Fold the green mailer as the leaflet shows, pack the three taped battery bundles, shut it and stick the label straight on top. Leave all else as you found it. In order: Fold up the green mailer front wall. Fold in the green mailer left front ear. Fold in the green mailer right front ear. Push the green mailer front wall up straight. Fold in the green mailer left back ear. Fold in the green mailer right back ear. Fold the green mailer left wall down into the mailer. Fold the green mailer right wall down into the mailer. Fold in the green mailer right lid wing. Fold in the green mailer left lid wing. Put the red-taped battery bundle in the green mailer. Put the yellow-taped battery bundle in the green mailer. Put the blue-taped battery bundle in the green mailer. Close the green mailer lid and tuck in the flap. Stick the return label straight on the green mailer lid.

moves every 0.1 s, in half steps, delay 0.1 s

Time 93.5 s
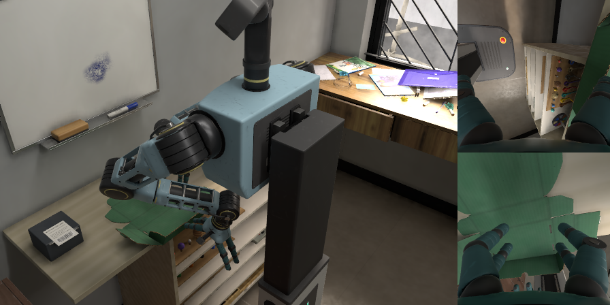C533 R447729551500600495578503562074t518454631i519545631m481545631r481455631e513653586 L485745496474594523430465562112t519595613i519406613m481405613r481591615e429666478

R436568455507474501500 L520528501e521512509
R451588456
R472572468
R488542483
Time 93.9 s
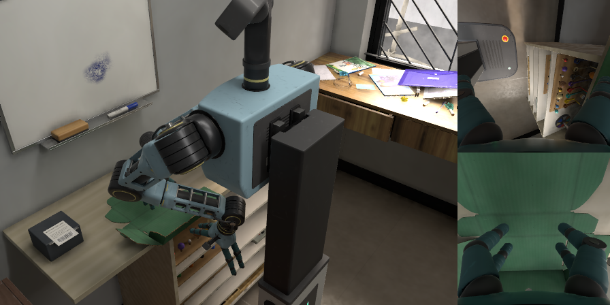C533 R437739545502600499566499575074t518454631i519545631m481545631r481455631e502656572 L488750496474594523429465562112t519595613i519406613m481405613r481591615e433668479

hold
R503504500500500503500
hold
R503502500
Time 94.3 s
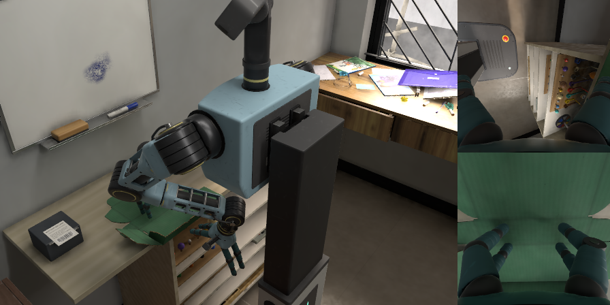C533 R435744543501600500566500575074t518454631i519545631m481545631r481455631e501658567 L488751496474594523429466562112t519595613i519406613m481405613r481591615e433668479

R501514498
R501524498
R503522500
hold
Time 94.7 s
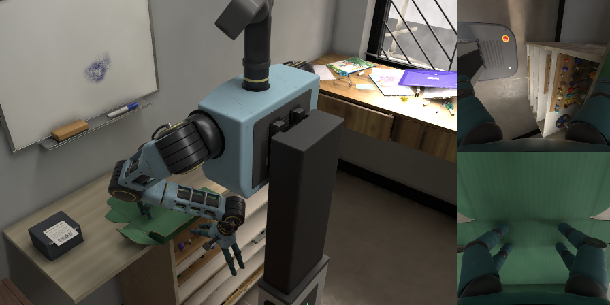C533 R435746543501600500566500575074t518454631i519545631m481545631r481455631e500659566 L488751496474594523429466562112t519595613i519406613m481405613r481591615e433668479

hold
Rr500499500
hold
hold
Rt501500500
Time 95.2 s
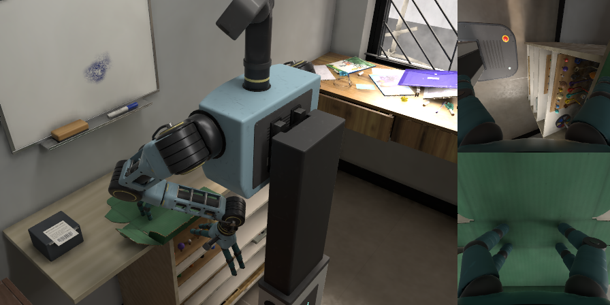C533 R435746543500600500566500575074t518454631i519545631m481545631r481455631e500659565 L489751496474594523429466562112t519595613i519406613m481405613r481591615e433668479

L499506502
L488530508e502500504
L477560518e506502505
L466578529e508504506
Rr500498500 L458580535e506504502
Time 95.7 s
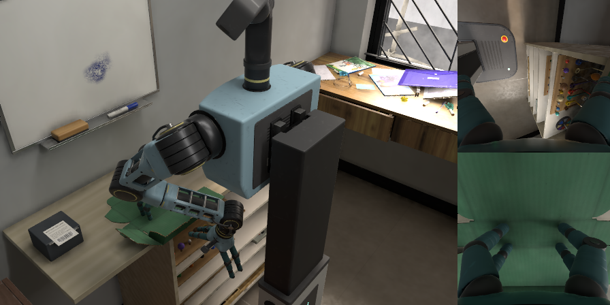C533 R435746543500600500566500575074t519454631i519545631m481545631r481455631e500659565 L486757497474594523429465562112t519595613i519406613m481405613r481591615e434668480

L446562546e495492503
L438534552e482480506
Ri500501501 L450492541
L471456525
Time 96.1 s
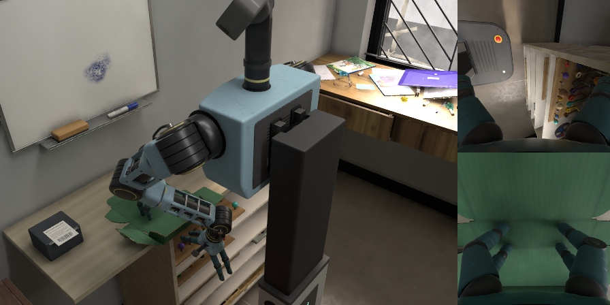C533 R435746543500600500566500575074t519454631i519545631m481545631r481455631e500659565 L477766505474594523429466562112t519595613i519406613m481405613r481591615e434668481

Rt500501500 L488434511
L492426506
L488426511e470454508
L484426516
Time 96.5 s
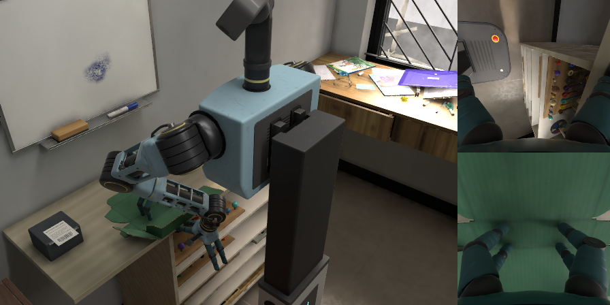C533 R435746543500600500566500575074t519455631i519545631m481545631r481455631e500659566 L475756507475594523429466562112t519594613i519406613m481405613r481591615e428662481

Ri500501500 L478430520
R503510500 L472434524
Rr500497500 L466438531
L461442535t500501498
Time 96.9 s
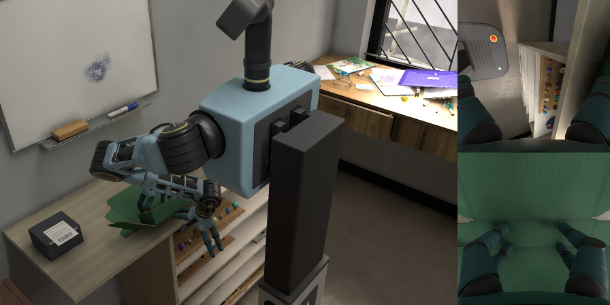C533 R435746543500600500566500575074t519455631i519545631m481546631r481455631e500659565 L471745510475594523429466562112t519593614i519406613m481405613r481591615e423654482

Ri500501500 L457450539e473446498
Rt499500500 L454458540t500503496
L463472532t500505495r500504497
Lt500507493r500506495
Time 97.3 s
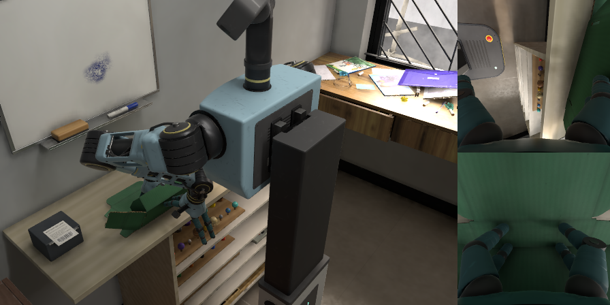C533 R435746543499600499566502575075t519454631i519546631m481545631r481455630e501659566 L464737516475594523429466562112t519590616i519406613m481405613r481590616e418645481

Ri500499500
Rr500497501 L497502500500498500500t500509492r500507493
L514514486t500509491r500508492
L533528470t500509491r500508492
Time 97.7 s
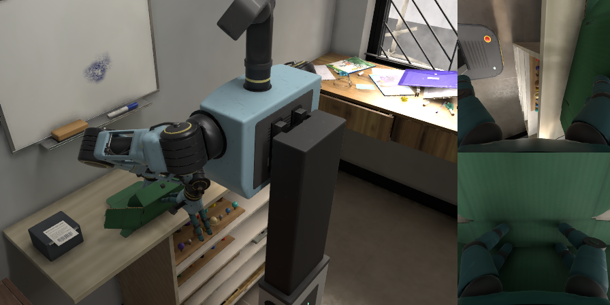C533 R435746543499600498566502575075t518454631i519546631m481545631r481455630e501659566 L463736517475594523429466562112t518592615i519406613m481405613r481592615e417643481

L545542459t500507492
Rr500497501 L549554457r500501499e534556510
Rr500497501 L545564462t500503496r500498502e536556510
Rt501501500 L540566468
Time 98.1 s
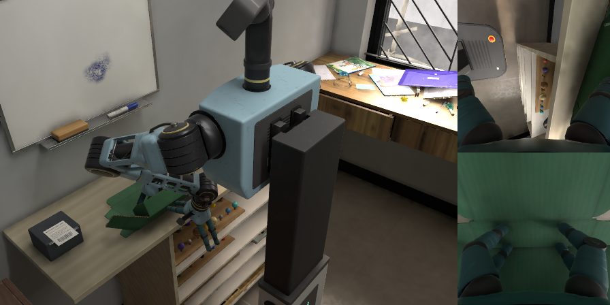C533 R435746543500600499566500575074t518455631i519545631m481545631r481455631e500659566 L469743512474594523429466561112t519597610i519406613m481405613r481597610e420650481

L526548478t500501498
L514526486
Lt500499501
L501502498t500502497
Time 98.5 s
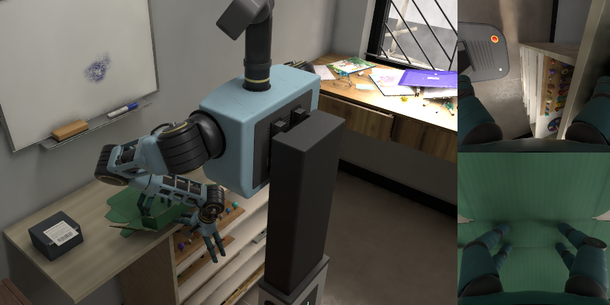C533 R435746543500600500566500575074t519455631i519545631m481545631r481455631e500659565 L474750508474594523429466562112t519593614i519406613m481405613r481595612e425657482

Rt500499500 Lt500502498
Lt500500499
Lt500503498
hold
hold
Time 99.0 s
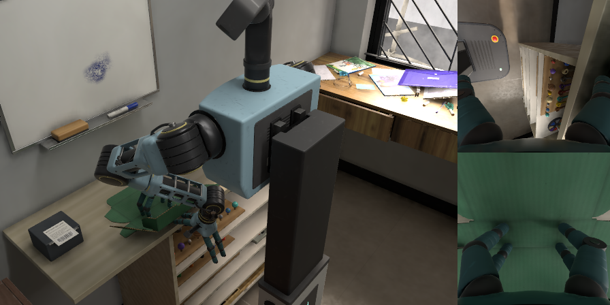C533 R435746543500600500566500575074t519454631i519545631m481545631r481455631e500659565 L474750508474594522429466562112t519594614i519406613m481405613r481595613e425658482

L500500503
hold
Rr500497500
L500500500
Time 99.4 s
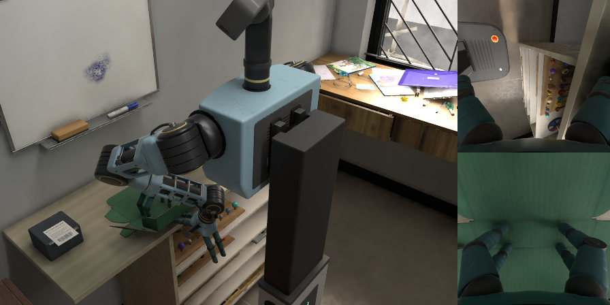C533 R435746543500600500566500575075t519454631i519545631m481545631r481455631e500659565 L474750508474594522429466562112t519595613i519406613m481405613r481594613e425658482

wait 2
Ri500500501 L524504478t500487509i500513509m500513509r500487509
R503506500 L546506458
R508484494 L554502436497500497500t500488507i500513509m500513509r500488508
R516462484 L542494425494500492500t500491505i500511507m500512507r500489507e503516487
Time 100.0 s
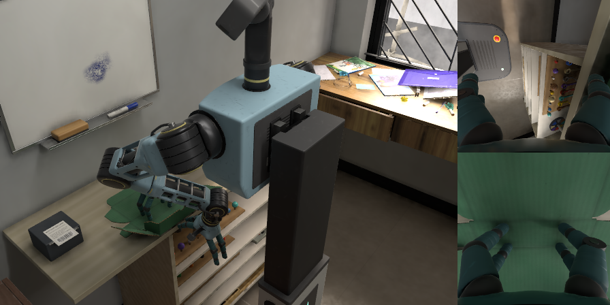C533 R435746543500600500566500575074t519454631i519545631m481545631r481454631e500659565 L478751504474594522429466562112t519584621i519416620m481415620r481585620e427660482

R527448471r500499500 L513480422486500486500t500491506i500510506m500511507r500490507
R540450461r500501500 L486468423481500479500t500487508i500510506m500509506r500491506
R551472451500498500500i500500499r500502500 L464458428478500476500t500487507i500514507m500513507r500485507e424442429
R554496451 L454454430478500474500t500486504i500513505m500513505r500484505e418438395
